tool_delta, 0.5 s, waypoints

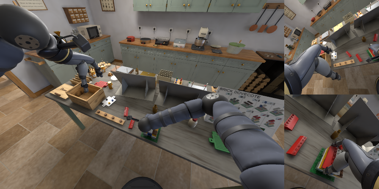R 38 622 353, -1 100 4, 37 -4 93, 91, tips 14 -6 124, 23 101 126, 5 99 125, -10 43 55, -22 42 50. L -203 228 326, 0 100 0, -14 0 -99, 93, tips 15 7 124, 23 -101 126, 7 -100 125, -10 -40 66, -22 -40 59. Base. Head 0 43. Camera 712, 0 68 73, 100 0 0

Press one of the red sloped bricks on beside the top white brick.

R499501499502499500486t501511501i500496501m500495500r500499500l501500500 L500498500500500500499t500500500m500500500r500500499l500500500 B500500500 E501500
